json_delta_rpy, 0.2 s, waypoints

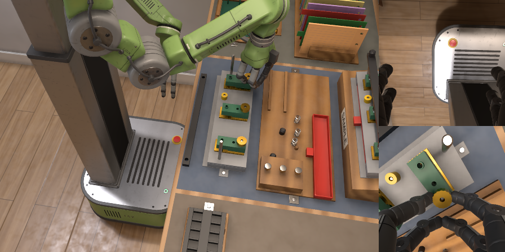R 414 -30 892, 0 0 -100, 53 85 0, 18, tips 18 -16 146, 18 18 146, -18 6 143, -18 -6 142. L 127 180 602, 0 0 -100, 0 -100 0, 126, tips 18 74 147, 18 -74 147, -18 -74 147, -18 74 147. Base. Camera 357 -750 1692, -10 55 -83, 99 17 -1

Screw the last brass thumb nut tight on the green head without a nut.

{"right": {"position": {"x": -6.0, "y": -6.0, "z": 0.7}, "rotation": {"roll": 0.0, "pitch": 0.0, "yaw": -30.5}, "grip": 0.03, "thumb": {"thumb_x": 0.0, "thumb_y": 12.0, "thumb_z": -4.0}, "index": {"index_x": 0.0, "index_y": -19.0, "index_z": -7.0}, "middle": {"middle_x": 0.0, "middle_y": -7.0, "middle_z": -3.0}, "ring": {"ring_x": 0.0, "ring_y": 7.0, "ring_z": -3.0}}, "left": {"position": {"x": -0.1, "y": 0.1, "z": -0.1}}, "base": {"forward": -0.2, "left": 0.1, "turn_left": 0.0}}
